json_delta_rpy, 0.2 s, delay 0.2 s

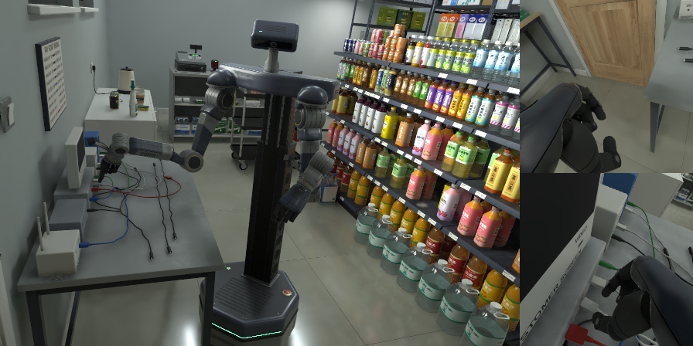R 444 -552 75, 27 -25 -93, -71 -70 -2, 14, tips 15 27 124, 16 67 125, 6 44 71, -10 41 64, -22 39 58. L 439 269 155, 0 -34 -94, -100 0 0, 14, tips 17 -27 107, 17 -68 108, 6 -44 74, -10 -40 66, -22 -39 59. Base. Camera 1469 668 752, -84 -39 -37, -46 88 10

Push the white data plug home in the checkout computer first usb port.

{"right": {"position": {"x": 2.4, "y": -5.5, "z": -15.0}, "rotation": {"roll": 0.7, "pitch": 0.3, "yaw": 0.5}, "grip": 0.16, "ring": {"ring_x": 0.0, "ring_y": -1.0, "ring_z": 0.5}}, "left": {"grip": 0.15}}
